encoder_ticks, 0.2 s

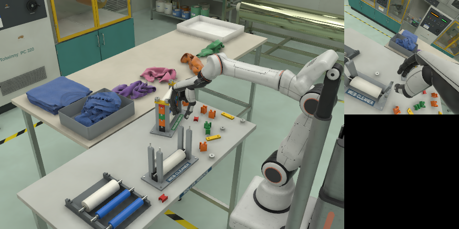R joints 8 -20 113 -4 59 -18, 525 2 233, 1 17 -99, 99 -12 -1, 36, tips 21 38 177, 34 95 178, 9 95 178, -14 57 94, -30 56 85. Torso joints 387. Base. Camera -153 1177 1103, 44 -71 -54, -85 -53 0
2140,1825,3336,1997,2714,1843,36,21,38,177,34,95,178,9,95,178,-14,57,94,-30,56,85,387,0,0,2048

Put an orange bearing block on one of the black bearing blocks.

2279,1872,3334,2150,2720,1641,37,21,37,177,34,95,178,9,96,177,-14,57,94,-29,56,85,387,0,0,2048
